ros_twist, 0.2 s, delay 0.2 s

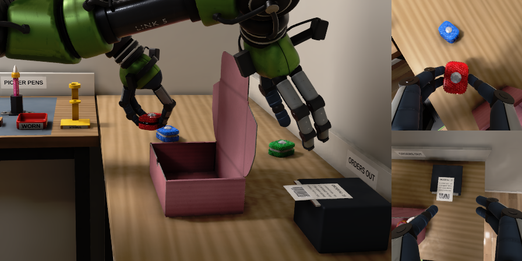R 568 -245 196, 44 7 -89, 14 -99 -1, 71, tips 0 -45 146, 12 44 147, -12 44 147. L 422 227 84, 26 33 -91, 80 -61 1, 37, tips 0 26 145, 12 -28 147, -12 -28 147. Base. Camera 275 -1004 410, 19 94 -27, 98 -18 4

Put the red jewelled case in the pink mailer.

right_twist: {linear: {x: 0.000, y: 0.000, z: 0.000}, angular: {x: 0.00, y: 0.00, z: 0.00}}
right_gripper: {position: 0.072}
right_thumb: {thumb_x: 0.000, thumb_y: 0.000, thumb_z: 0.000}
right_index: {index_x: 0.000, index_y: 0.000, index_z: 0.000}
right_middle: {middle_x: 0.000, middle_y: 0.000, middle_z: 0.000}
left_twist: {linear: {x: 0.018, y: -0.039, z: 0.025}, angular: {x: 0.02, y: 0.01, z: -0.04}}
left_gripper: {position: 0.022}
left_thumb: {thumb_x: 0.000, thumb_y: 0.000, thumb_z: 0.000}
left_index: {index_x: 0.000, index_y: 0.000, index_z: 0.000}
left_middle: {middle_x: 0.000, middle_y: 0.000, middle_z: 0.000}
cmd_vel: {linear: {x: 0.000, y: 0.000}, angular: {z: 0.00}}
